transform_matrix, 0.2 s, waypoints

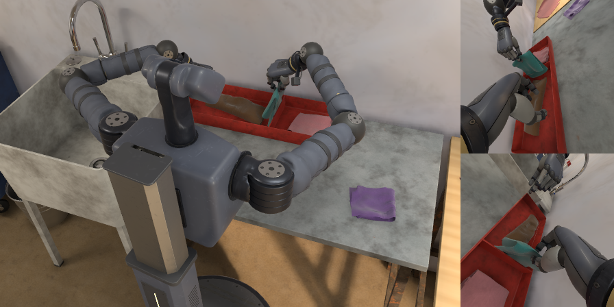R 636 12 151, 25 11 -96, -12 99 9, 0, tips 15 38 123, 16 54 124, 7 45 63, -10 43 56, -22 42 51. L 497 212 152, 12 -4 -99, -46 89 -9, 24, tips 15 -20 124, 15 -74 125, 6 -43 74, -10 -40 66, -21 -39 59. Base. Camera -631 -555 1141, 62 38 -68, 48 -88 -6
right matrix: -0.962 -0.121 0.246 0.636 -0.095 0.989 0.114 0.012 -0.257 0.087 -0.963 0.151; gripper: 0.000; thumb: 0.015 0.038 0.123; index: 0.016 0.054 0.124; middle: 0.007 0.045 0.063; ring: -0.010 0.043 0.056; little: -0.022 0.042 0.051
left matrix: -0.882 -0.457 0.115 0.497 -0.464 0.885 -0.037 0.212 -0.085 -0.086 -0.993 0.152; gripper: 0.024; thumb: 0.015 -0.020 0.124; index: 0.015 -0.074 0.125; middle: 0.006 -0.043 0.074; ring: -0.010 -0.040 0.066; little: -0.021 -0.039 0.059
base: 0.000 0.000 0.000

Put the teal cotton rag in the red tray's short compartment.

right matrix: -0.963 -0.121 0.243 0.637 -0.092 0.988 0.126 -0.001 -0.255 0.099 -0.962 0.141; thumb: 0.016 0.044 0.121; index: 0.017 0.049 0.122
left matrix: -0.882 -0.457 0.115 0.497 -0.464 0.885 -0.037 0.211 -0.085 -0.086 -0.993 0.152; middle: 0.006 -0.044 0.074
